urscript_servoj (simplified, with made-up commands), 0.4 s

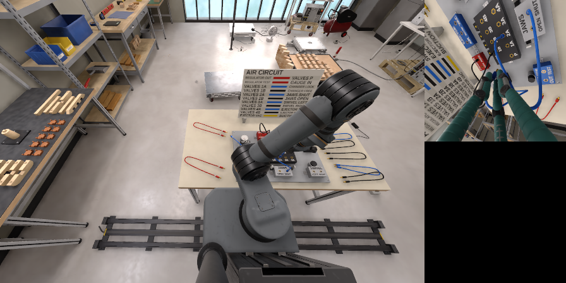R joints -15 85 32 131 -100 -30 -56, 439 -222 215, 44 2 -90, -86 -26 -43, 15. Torso joints 923. Base. Head 0 57. Camera 9 169 911, 54 0 -84, 0 -100 0
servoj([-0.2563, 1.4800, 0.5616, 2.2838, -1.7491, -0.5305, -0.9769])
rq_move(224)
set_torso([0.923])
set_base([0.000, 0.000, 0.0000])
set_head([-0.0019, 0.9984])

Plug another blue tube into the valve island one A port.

servoj([-0.1702, 1.5269, 0.7818, 2.1638, -1.6566, -0.6365, -1.0422])
rq_move(254)
